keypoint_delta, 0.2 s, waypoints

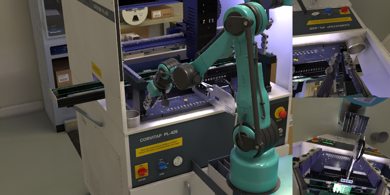R 402 561 1684, 0 100 0, -92 0 -39, 116. L -21 724 1608, -32 78 53, -86 1 -52, 14. Camera 1692, -2 40 92, 100 5 0

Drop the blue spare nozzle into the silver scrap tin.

R500500500500500500500500500 L457508479502485521478486506
